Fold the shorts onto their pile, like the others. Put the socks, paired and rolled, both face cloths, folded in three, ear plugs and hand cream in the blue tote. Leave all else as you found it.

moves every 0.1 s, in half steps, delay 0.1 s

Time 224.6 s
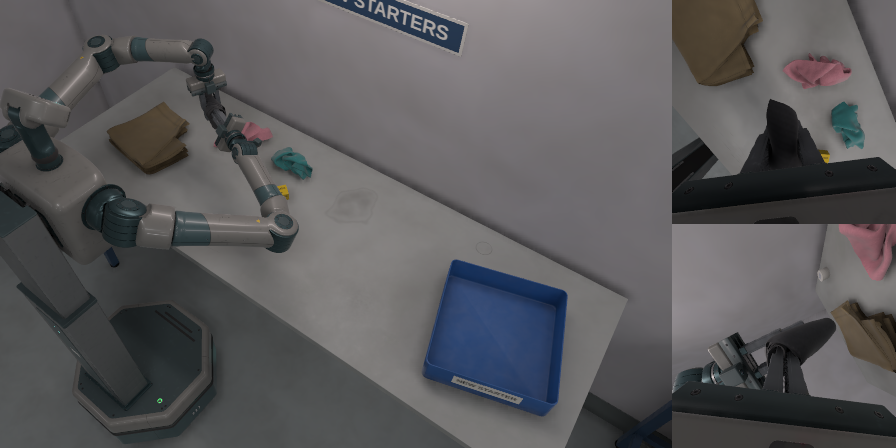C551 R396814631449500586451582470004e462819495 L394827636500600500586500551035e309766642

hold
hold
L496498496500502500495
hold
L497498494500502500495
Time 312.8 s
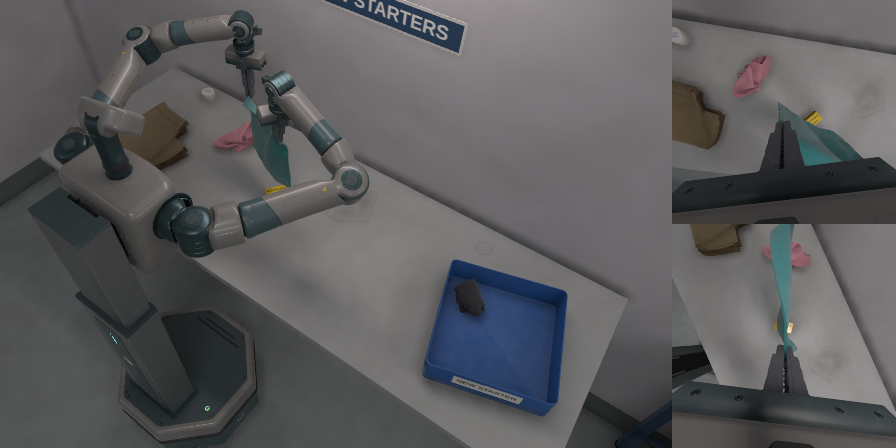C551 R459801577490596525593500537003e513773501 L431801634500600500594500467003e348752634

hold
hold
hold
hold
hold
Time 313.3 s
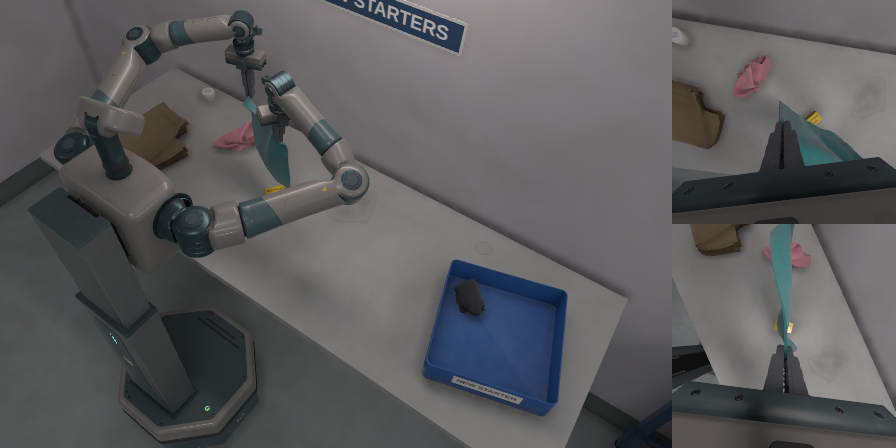C551 R459801577490596525593500537003e513773501 L431801634500600500594500467003e348752634

hold
hold
hold
hold
hold
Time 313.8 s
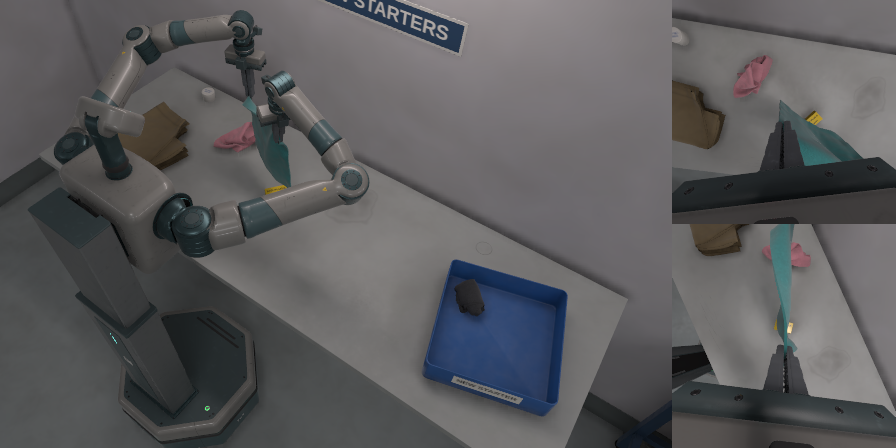C551 R459801577490596525593500537003e513773501 L431801634500600500594500467003e348752634

hold
hold
hold
hold
hold
B500497500
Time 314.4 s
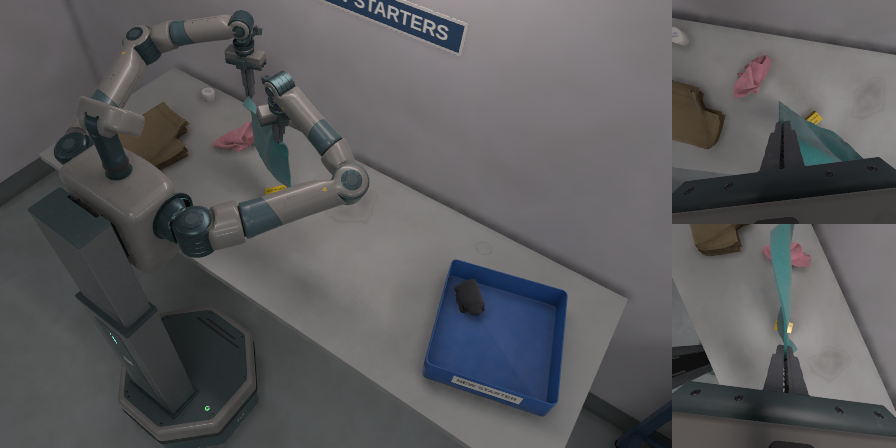C551 R459801577490596525593500537003e513773501 L431801634500600500594500467003e348752634

B500489500
B500478500
B499468500
B499459500
B499451500
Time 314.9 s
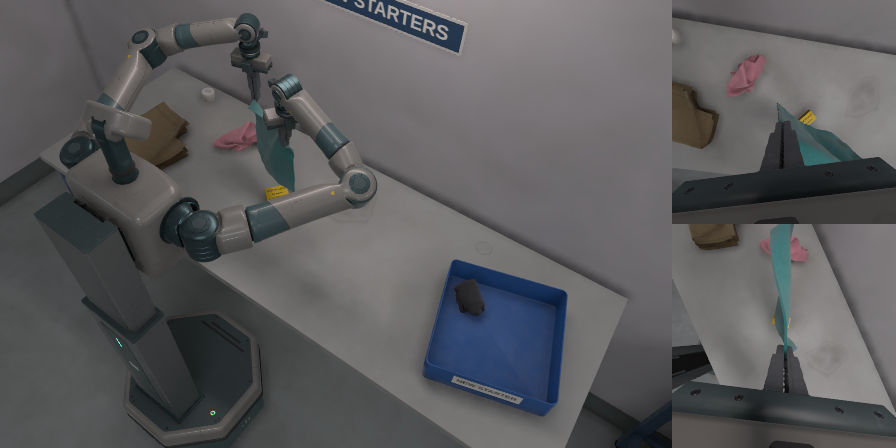C551 R466801571491597524593500537003e519773496 L439801629501600500594499467003e354753629

B500443501
B499438501
B499433500
B499431500
B500429500
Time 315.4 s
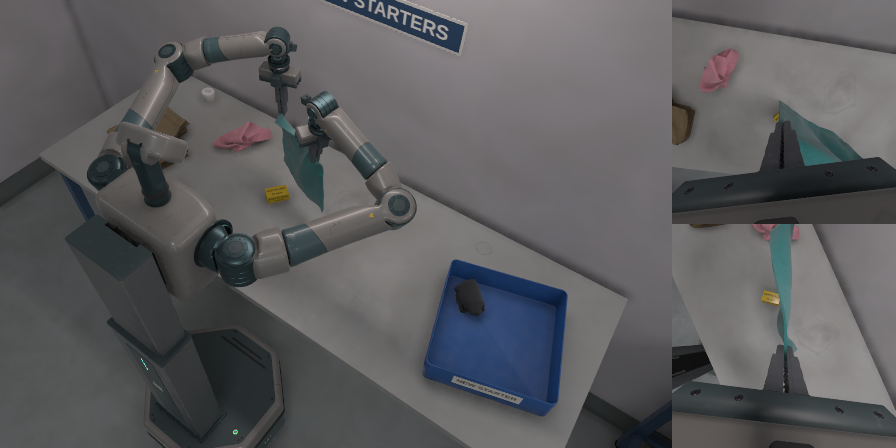C551 R492801552490597524593500537003e543773478 L464801610500600500594500467003e378753611

B499430500
B499431500
B499435500
B499440500
B499447500
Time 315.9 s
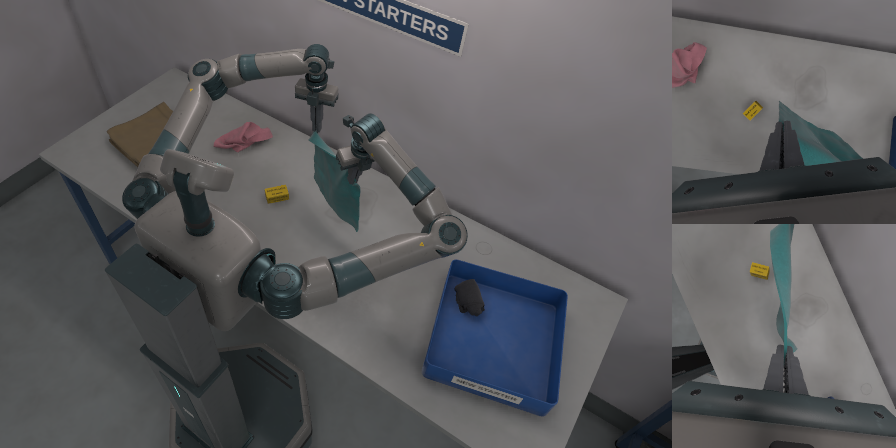C551 R521801530490596525593500537003e572773456 L493801587500600500594500467003e407752589

B500454500
B500463500
B500472501
B499483500
B500493500
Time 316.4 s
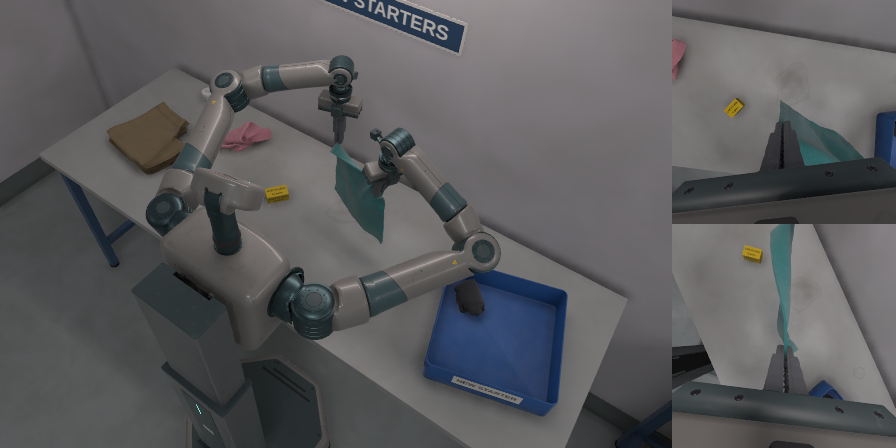C551 R537801518490596525593500537003e590773443 L509801575500600500594500467003e424753576

hold
hold
hold
hold
hold
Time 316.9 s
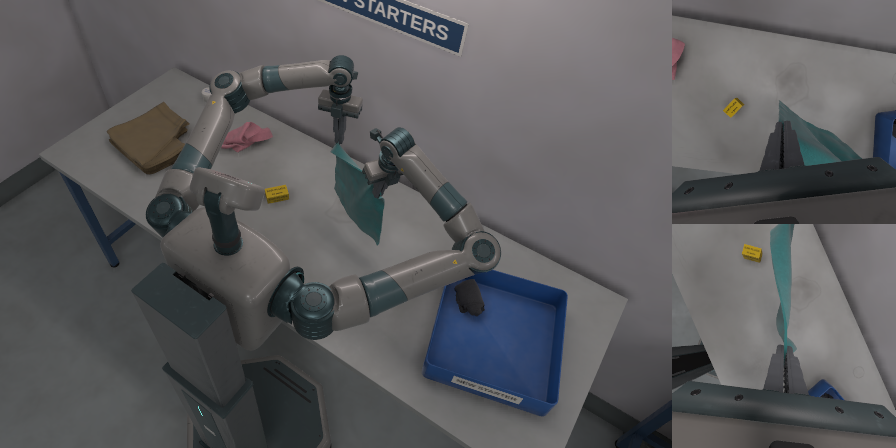C551 R537801518490596524593500537003e592773442 L509801576500600500594500467003e426753575

hold
hold
hold
hold
hold
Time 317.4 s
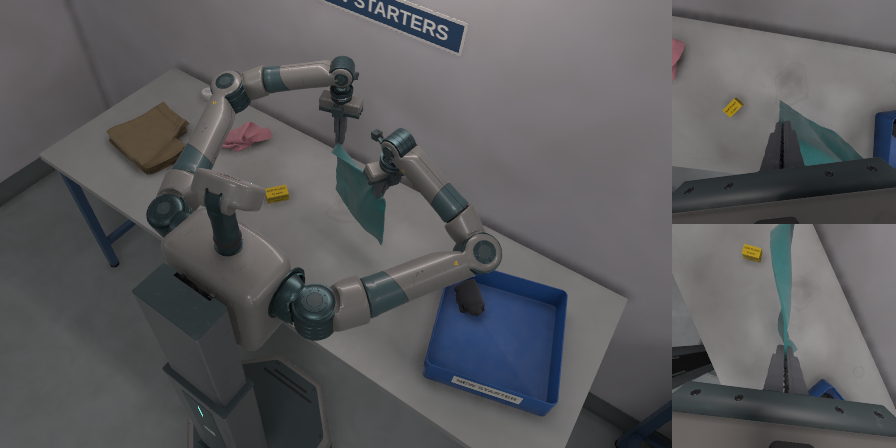C551 R537801518490596525593500537003e592773442 L510801575500600500594500467003e426752575

hold
hold
R496498496 L496498496
R492502486 L490502484
R483506472 L483506472
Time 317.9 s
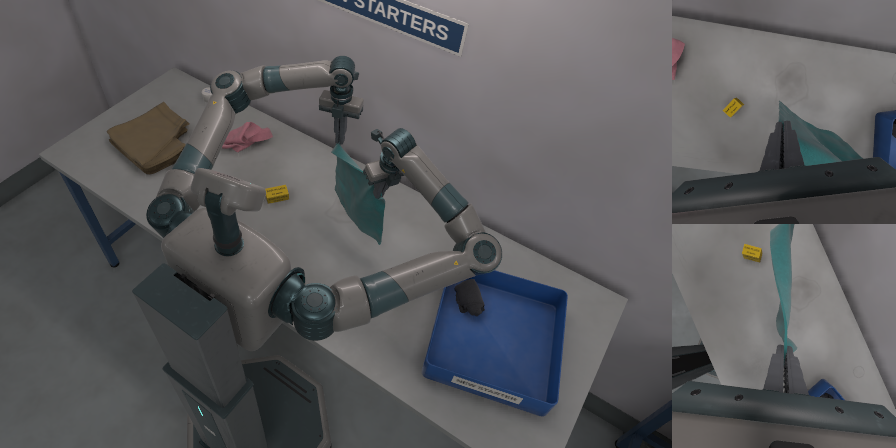C551 R537801517490596525593500537003e592773442 L509801575500600500594500467003e426752575

R473512456 L473512456
R464516443 L465518445
R459522439 L458522437
R455524437 L454526439
R452528440 L452528440
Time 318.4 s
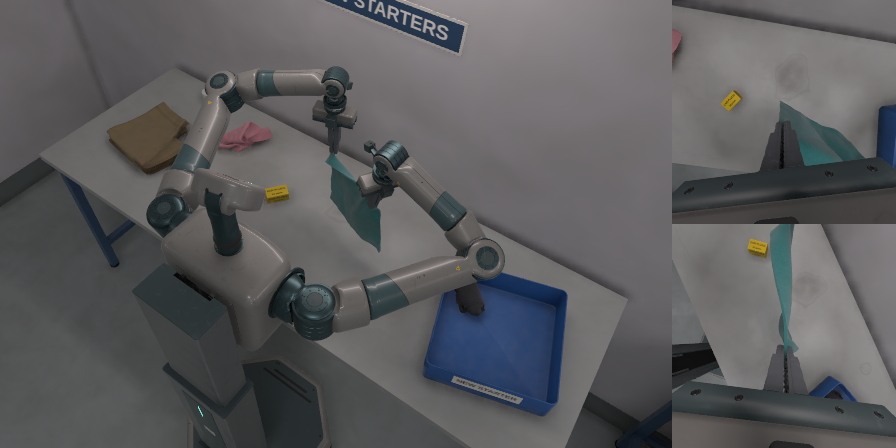C551 R532804508491596525593499537003e593774438 L504804566501600501594500467003e422754576

R450528443497500500500 L450530443
R448530447 L450532446e467512510
R447532449 L447532449
R442534453e497506511 L445534453
R441536457 L441536457
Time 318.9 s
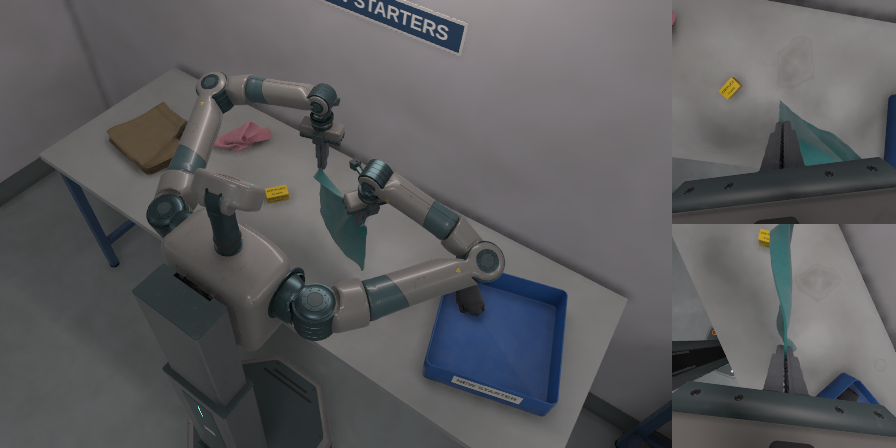C551 R522811497491597524593499537003e593776437 L494811555501600501594500467003e414756579

R437538464 L438536466
R438536471 L438536471
R446532480 L445532478
R459524487 L456524484499500501500
R475514491 L473514490
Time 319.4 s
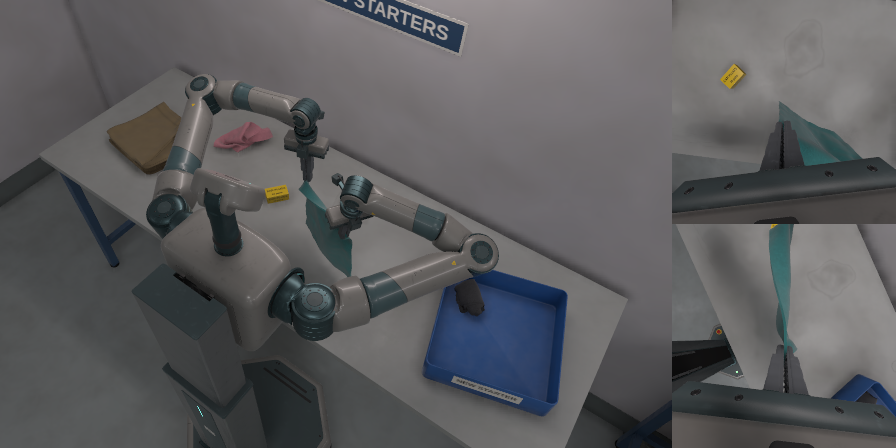C551 R510818491491597524593499537003e591777444 L483818549501600501594500467003e405760581

hold
hold
hold
hold
hold
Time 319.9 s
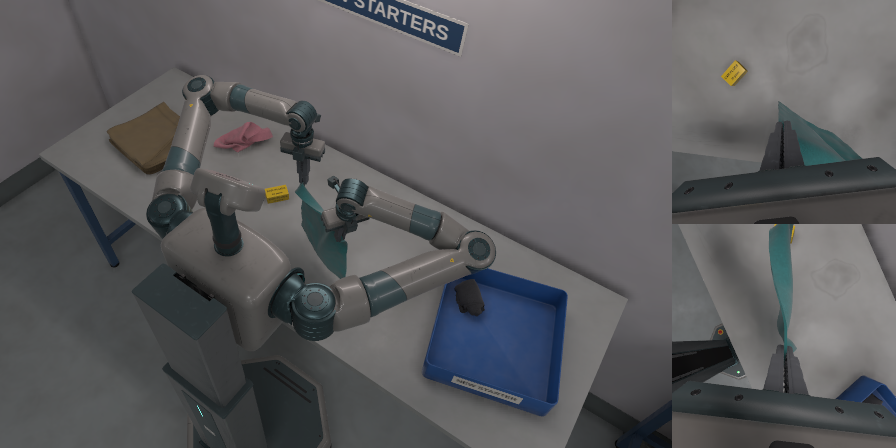C551 R508820491491597524593500537003e590778446 L480820548500600500594500467003e403761581

hold
hold
L500498497
hold
hold
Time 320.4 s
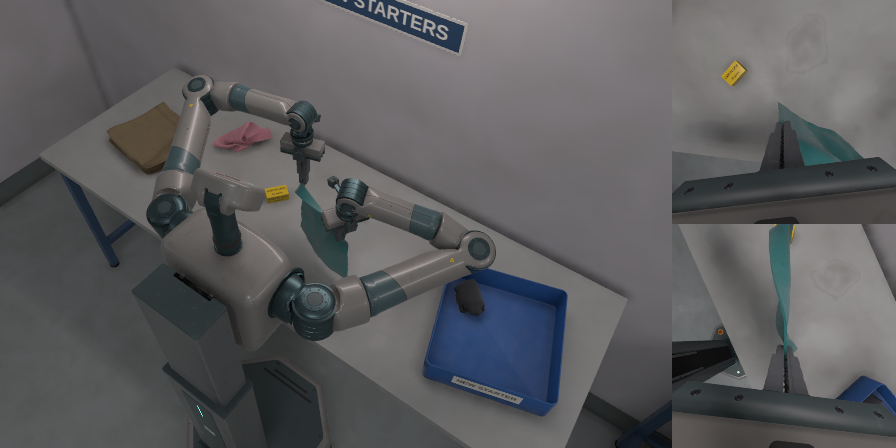C551 R508820491491597524593500537003e590778446 L480820548500600500594500467003e403761581

hold
hold
hold
hold
hold
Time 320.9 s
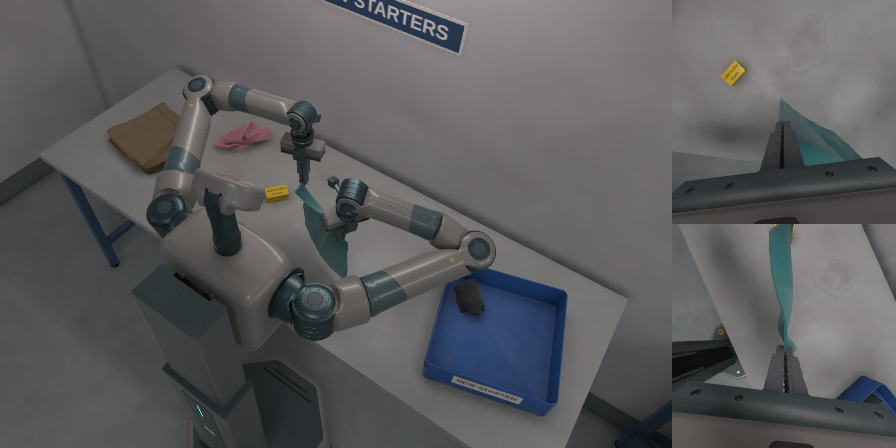C551 R508820491491597524593500537003e590778446 L480820548500600500594500467003e403761581

hold
hold
hold
hold
hold
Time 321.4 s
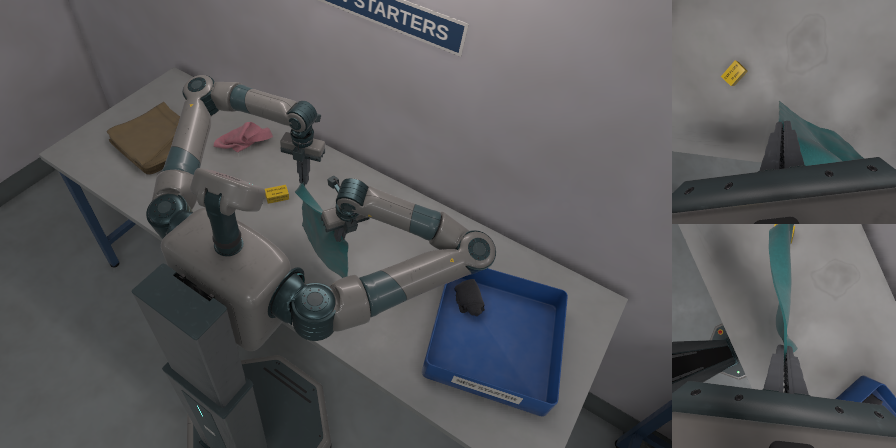C551 R508820491491597524593500537003e590778446 L481820548500600500594500467003e403761581

hold
hold
hold
hold
hold
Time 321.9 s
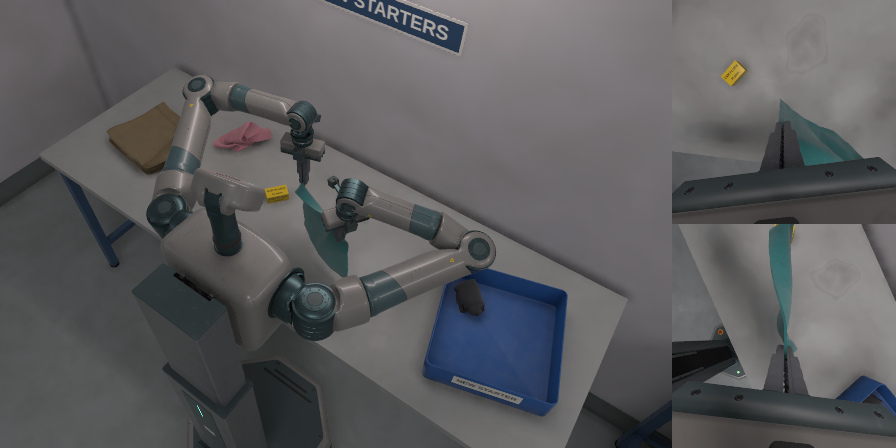C551 R508820491491597524593500537003e590778446 L480820548500600500594500467003e403761581

hold
hold
hold
hold
hold
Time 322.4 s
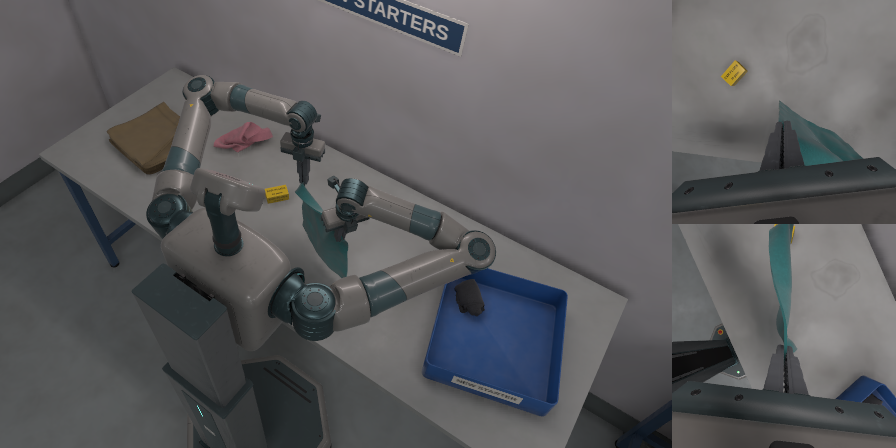C551 R508820491491597524593500537003e590778446 L480820548500600500594500467003e403761581

hold
hold
hold
hold
hold
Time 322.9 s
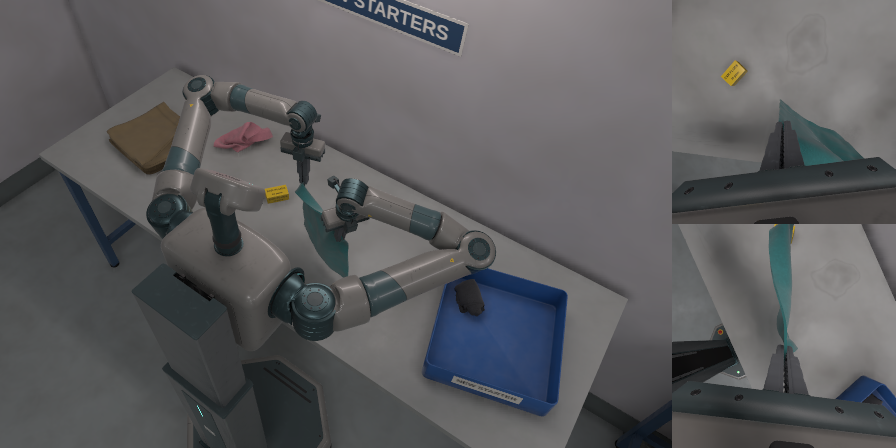C551 R508820491491597524593500537003e590778446 L480820548500600500594500467003e403761581

R507510501 L511510503
R518522504500502500500 L523522509
R534538509500504500500 L537536514
R545548514500506500500 L547546519
R549556519 L551554520
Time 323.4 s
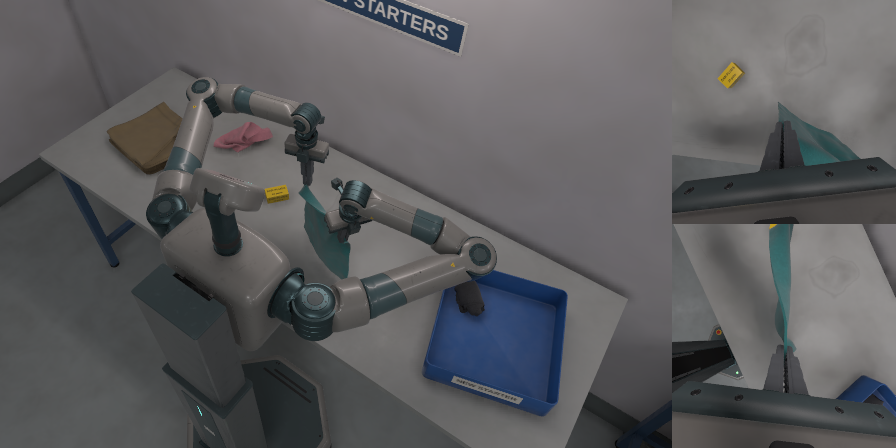C551 R512823492491597524593500536003e591781444 L484824550500600500594500467003e405763581

R549558522 L549560522
R549560522 L549560522
R549558522 L548560523
R552558524 L551558523
R554554526e509534452 L554556526
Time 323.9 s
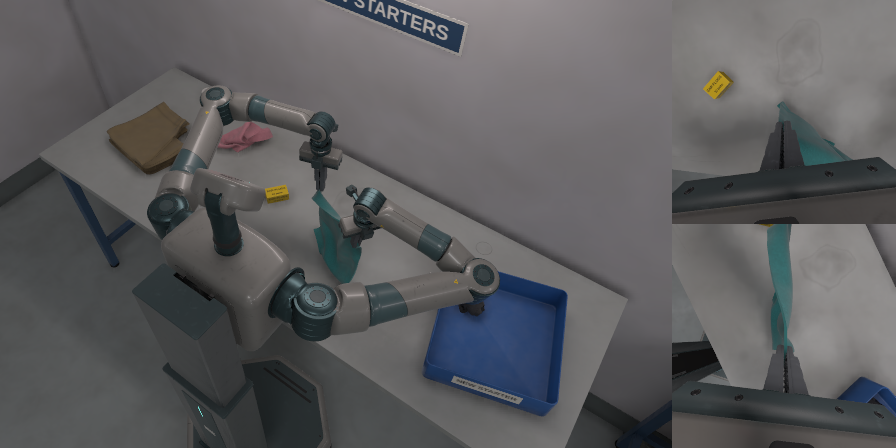C551 R522836497491597524594500534003e594792434 L495836554500600500594500467003e414771581

R556554526 L556552526
R556552526 L556552526
R556552526 L554552526e545528489
R554552526 L554554526e547526488
R554554526 L554554526
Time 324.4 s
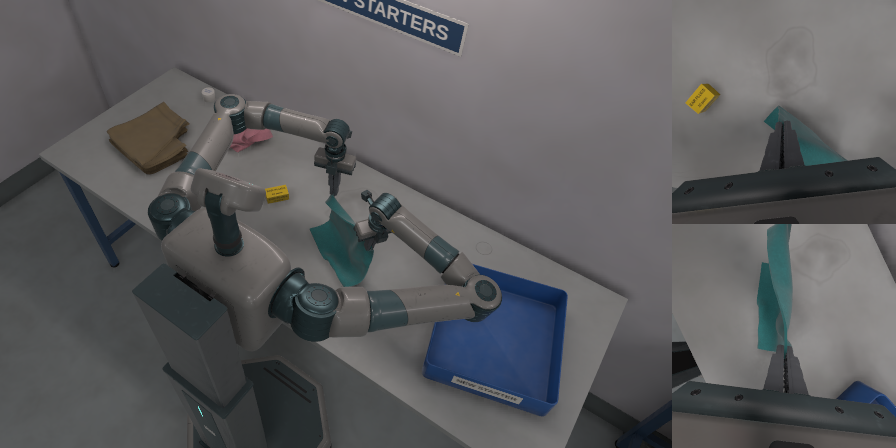C551 R534847502491597524594500534003e595799425 L506847560499600500594500467003e423777579

R552556524 L552556524
R551558523 L552556524
R551558523 L549558524
R552556524 L551556526
R551556526 L551558526
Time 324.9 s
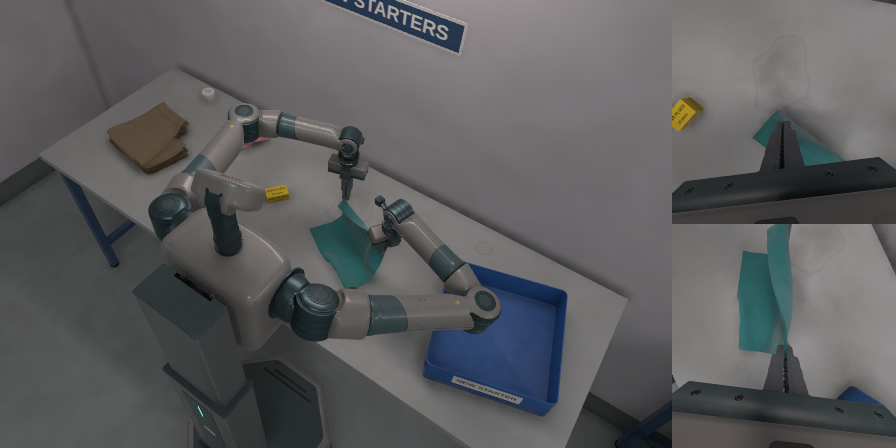C551 R545859507491597524594500534003e595804420 L518859565499600500594500467003e432784576

R551556526 L549558524
R549556524 L548556523
R542548520 L542548520
R531534514 L531534514
R518520507 L517520509
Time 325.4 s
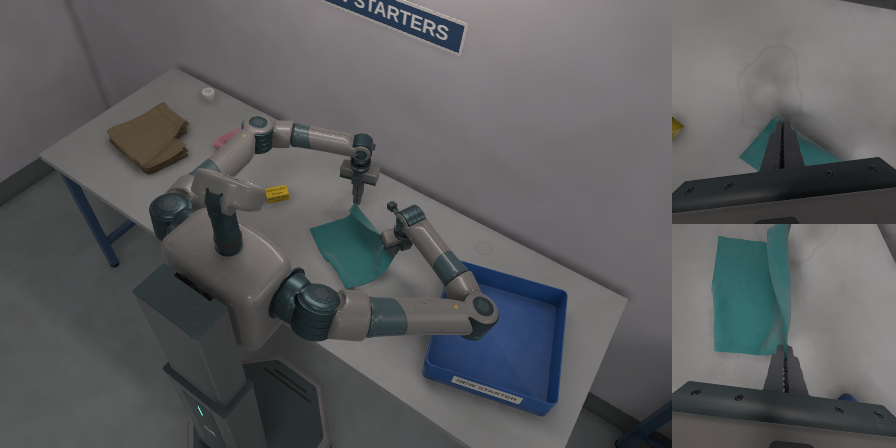C551 R555870512491597524594501534003e594809418 L528870570500600500594500467003e442791571

hold
hold
hold
hold
R496502501501502499500 L500506503
R491506503504502496500 L500516506
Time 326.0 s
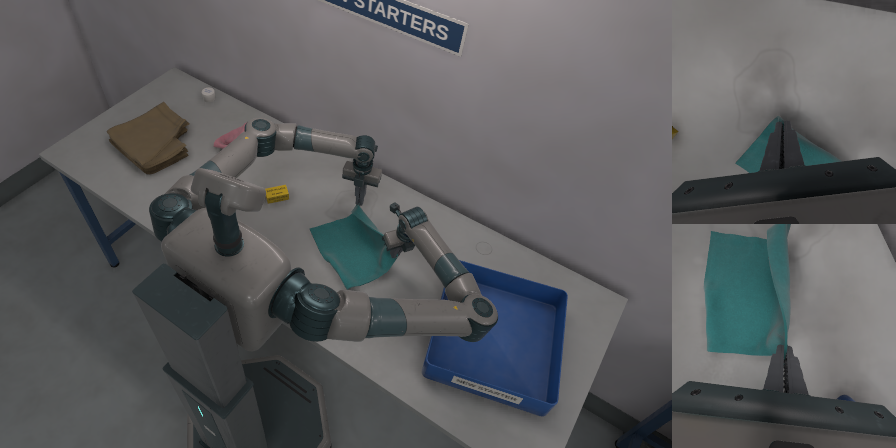C551 R557872513491597524594500534003e594810418 L529872571500600500594500467003e445793570

R486514506506504492500 L499528507
R483520506507504487500 L494536506
R476526501507504484500 L487538501e500520497
R473528496509502483500 L480534497e493516501
R470526490509500480500 L475528491
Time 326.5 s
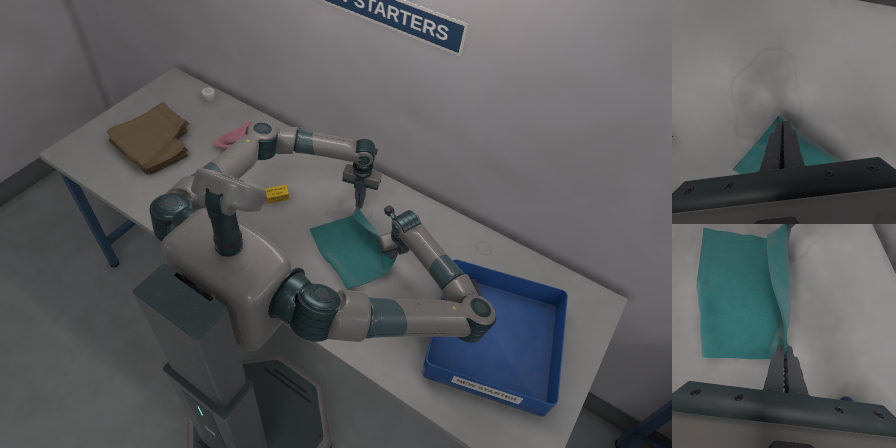C551 R555875514497596528595493532003e593812419 L529878572500600500594500467003e445796569

R470524484510500482500 L472524486
R469524483510500482500 L472522486
R468526484509500483500 L472522486
R468526484507500484500 L473522487
R466526486506500483500 L472524486497500500500
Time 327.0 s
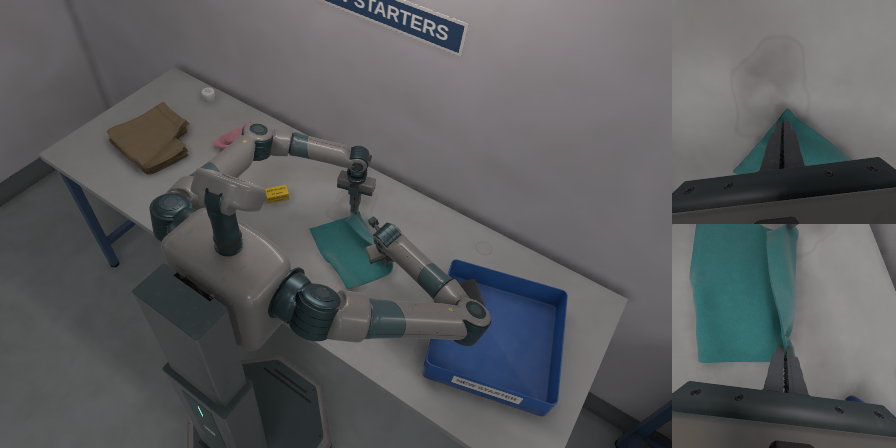C551 R549881511509594534593480530003e591818419 L525883570500600500594500467003e441798571

R466526486507500484500 L472522488
R469524486507500484500 L472522488
R473520487506500486500 L476518490500500500500
R479514490504500490500 L482514490
R486508494
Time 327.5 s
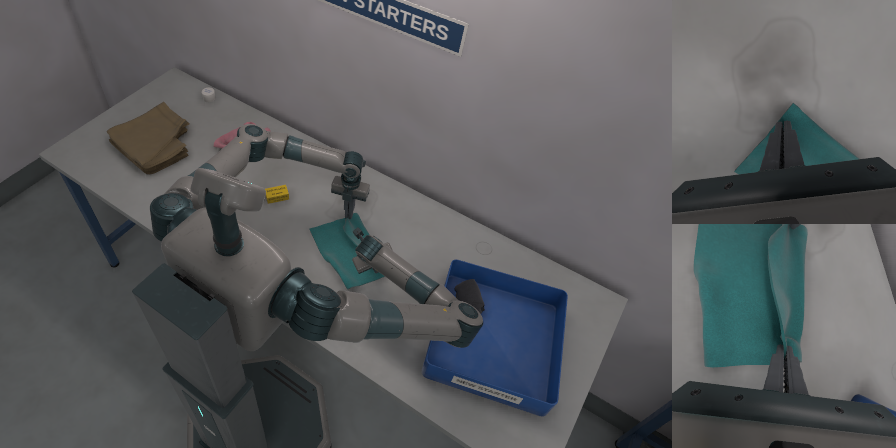C551 R543887509519591538590469529003e588825421 L520888567500600499594500467003e436801573

L493502496
R496500499
hold
hold
L496490499
L496482499
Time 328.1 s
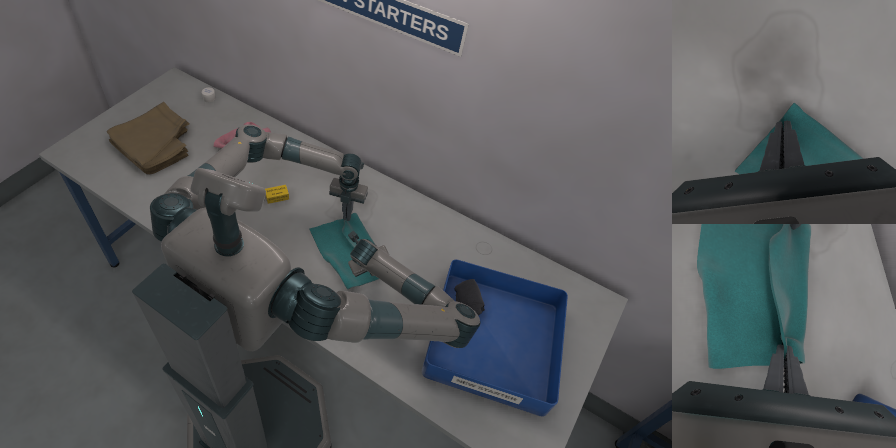C551 R542888508521590539590466529003e587826422 L518889567500600499594500467003e435802573

L497472497
L494466494
L489464491
L480466489e491478508
L480474489
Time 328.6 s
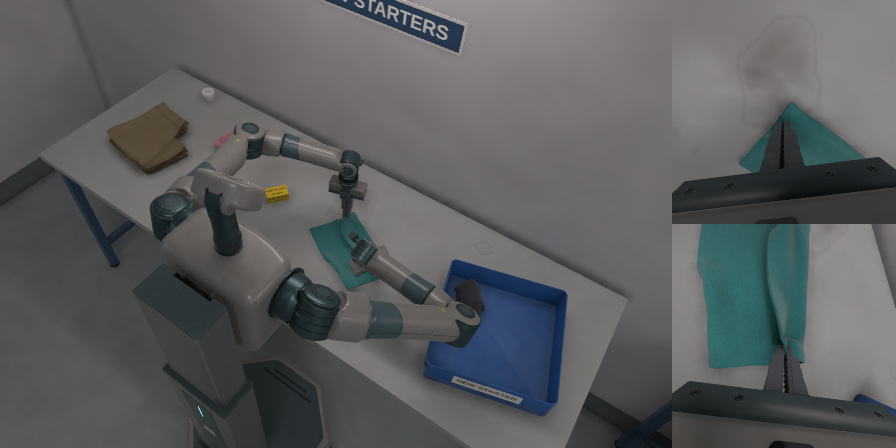C551 R542888508521590539590466529003e587826421 L517884566500600500594500467003e434800574

L480482491
hold
L490496496
hold
hold
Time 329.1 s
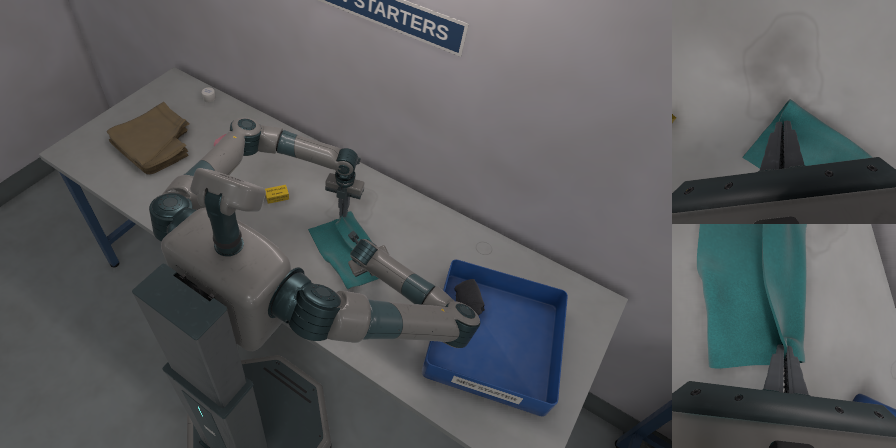C551 R542888508521590539590466529003e587826421 L515881565500600499594500467003e432797575

hold
R496498501 L496496501
R494498506 L491496506503500500500
R491498511 L487494510
R490496513 L483494514
R491496511 L487498513
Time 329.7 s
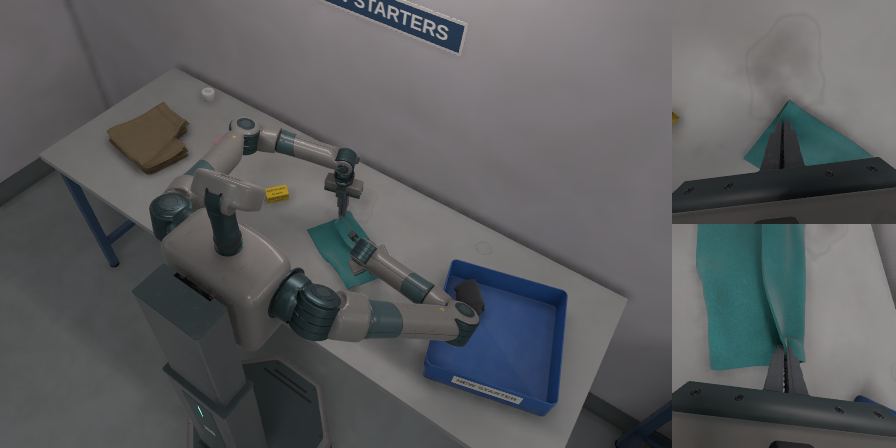C551 R541888509521590539590467529003e587827423 L514881565500600500594500467003e431797576

L493502510
L501510504
R500500497 L507514501
R501500496 L511518497
R501500493 L513518499
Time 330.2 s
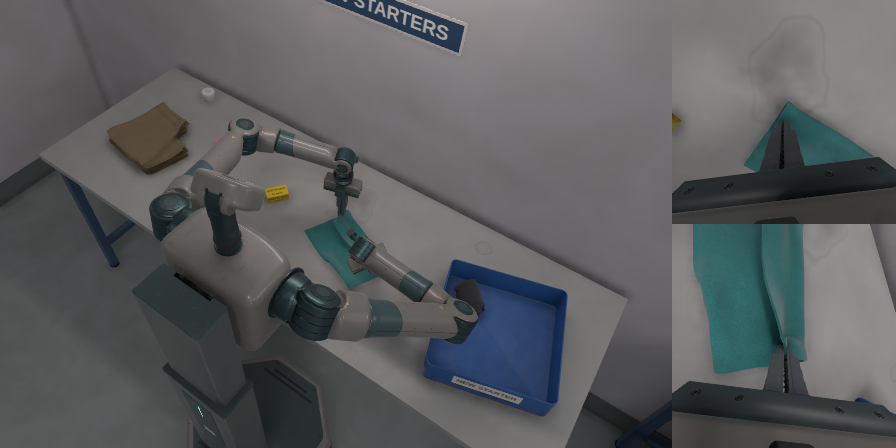C551 R540888510521590539590466529003e586827424 L513883567500600500594500467003e430797576

R501500493 L514518497
R501500490 L516516496
R501500490 L516514496
R501500490 L516514496
R503500492 L516516499
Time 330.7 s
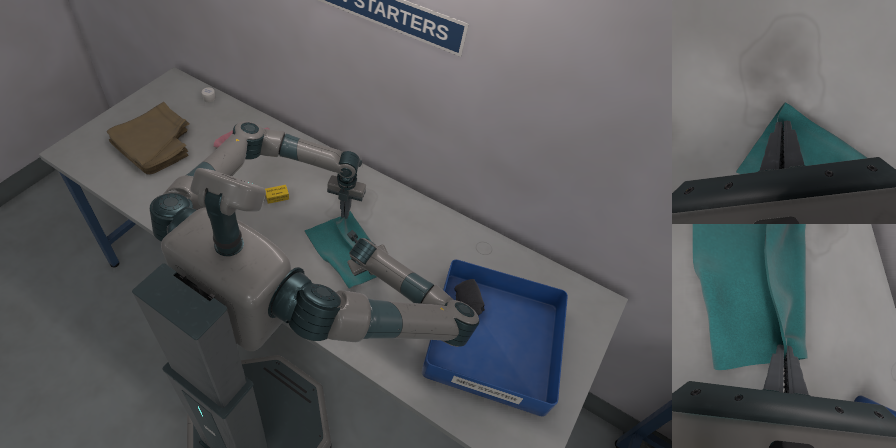C551 R541888509521590539590466529003e586827423 L517886567500600501594500467003e434800574

R503500492 L514516497
L513514499
R500498494 L510510499
R499498496
hold
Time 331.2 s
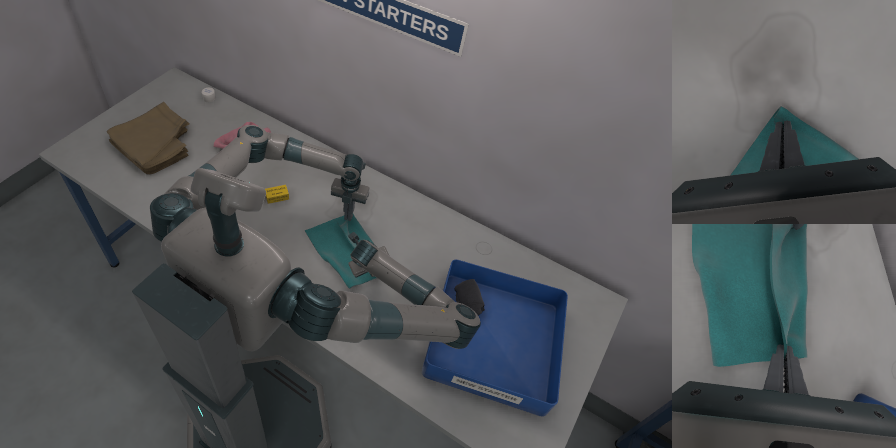C551 R542888507521590539590466529003e587826421 L520889567500600500594500467003e437802572

hold
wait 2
L494498500
L489500500
R499500499 L483500500
L479500501
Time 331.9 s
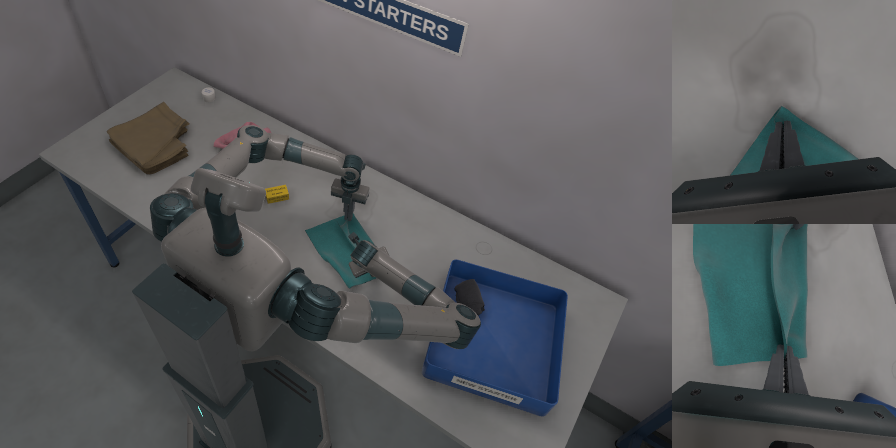C551 R542888507521590539590466529003e587826421 L519890567500600501594500467003e437802572

L476500501
L476500504
L479502501
R499500499 L484500501
L489500500
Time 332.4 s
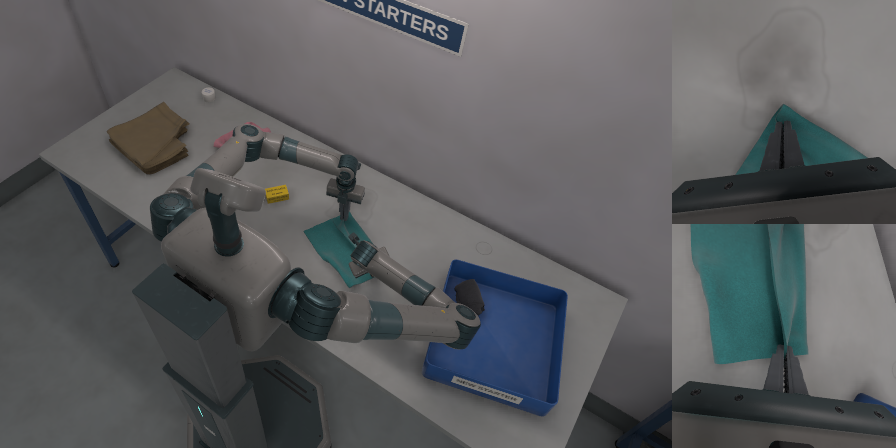C551 R542889507521590539590466529003e587826421 L515890567500600501594500467003e433802574

hold
hold
hold
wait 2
R499498499501500499522 L497498500499500499522
hold
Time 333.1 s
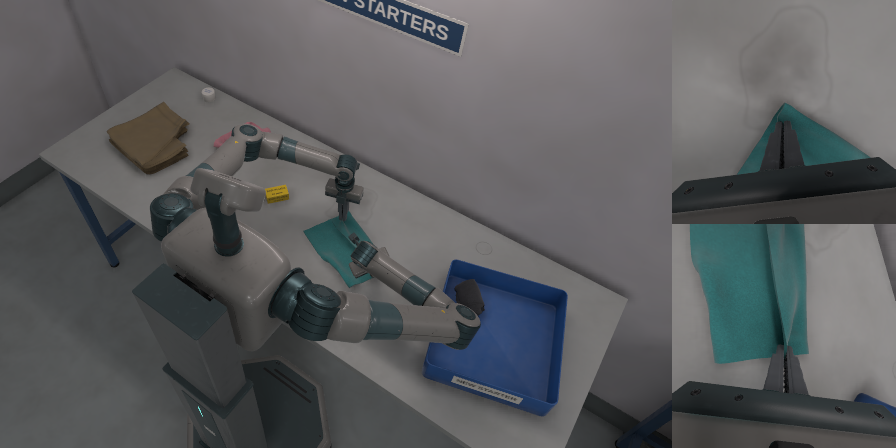C551 R542889507521590539590466529004e587827420 L515890567500600501594500467005e432802574

hold
L499498499
hold
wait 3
R492482497 L499484499
R484466493499502501500 L497468497501500501500e503478503
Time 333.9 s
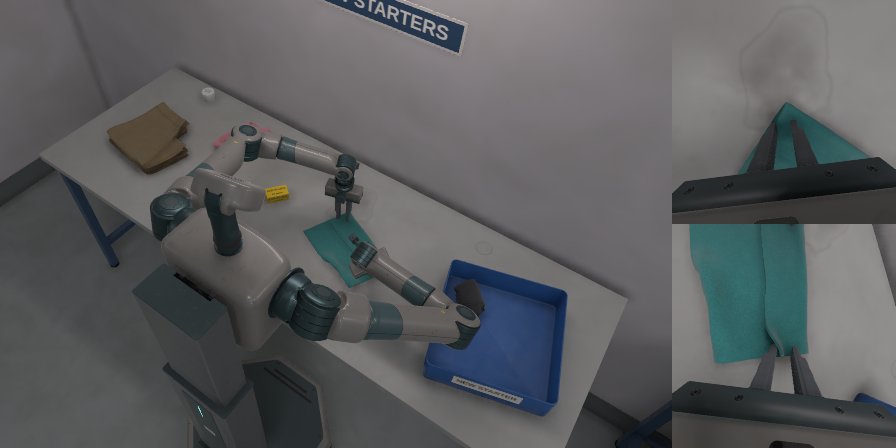C551 R542889507521589539589466529025e587827420 L515890567500600500594500467025e431803574

R476450490499506504500 L493450496503504500500e499466507
R472444488497514508500 L489444494503508500500
R472444488497524514500 L483446491504514499500
R475450488496532518500 L480452489504520499500
R477458489496536521500 L476460487506524497500
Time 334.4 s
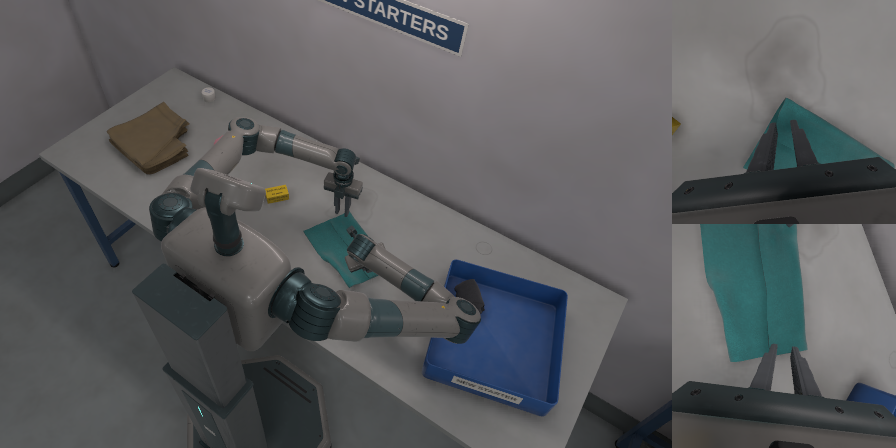C551 R538879505520591537593471521025e587824424 L513881566501600502593500462025e430797576

R477464489496538521500 L473464484506524497500
R479468490496540521500 L472468483506524497500
R479470490497540523500 L468470481506524497500
R480474491497540523500 L466474480506526497500
R482478490497538523500 L466476480506526497500
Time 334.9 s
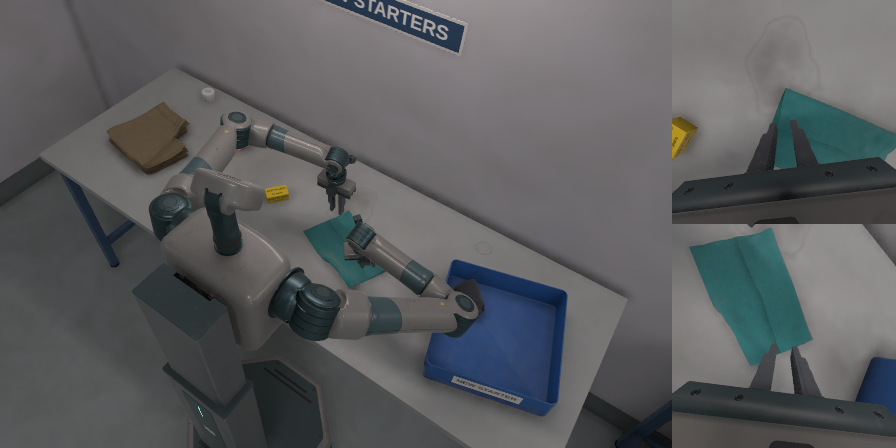C551 R534873503514595529599487495025e586824428 L508874563504600506585500447025e425792578

R480480491496538521500 L468480481506526497500
R480482491496540521500 L469482483506524497503
R480484491497542514500e496500521 L470484484503524497500
R480488491497544508503e500486531 L473484484503522497500
R483488491499544504500e500474540 L473484484501522496500
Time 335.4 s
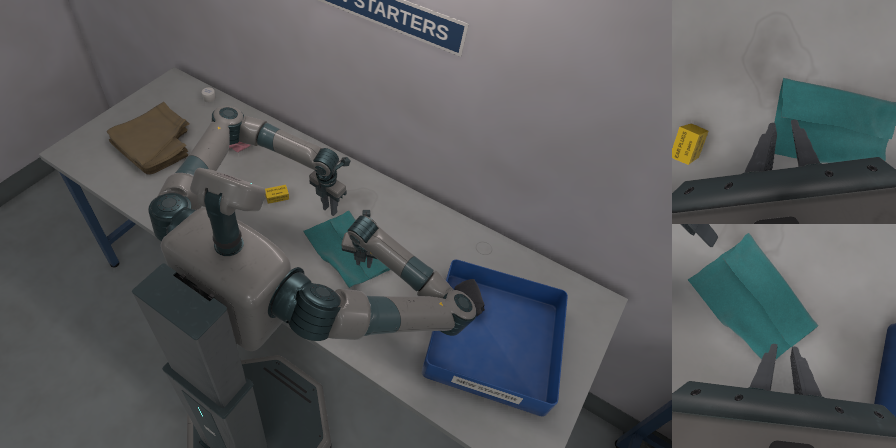C551 R530869502508597524595500468025e585825430 L502871560507599509574500433028e418790580

R483488491497544503500e501466544 L473484484503522494500e472486505
R483488491499544501500e500464545 L472484486503522494500
R482488490497544500503e500462548 L472486486504522496504
R482490490497544500500e498464547 L472488486503520497500
R482490490497544503500e497462545 L475490486503520497500
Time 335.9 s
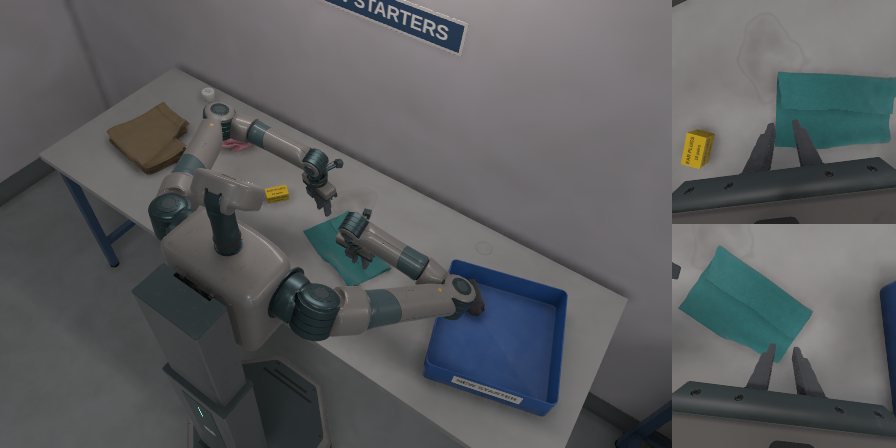C551 R527867500514597519580500440031e585819439 L497868557512599509563500422032e411787582

R482492490497546503500e497462542 L473490487503520497500
R482492490497546503503e497460542 L475490486504522496500
R482494490497546503500e495460541 L473490487503522494500
R482494490497544503500e491464540 L473492487503522494503
R483496491499536501500e493470532 L479494490503518497500
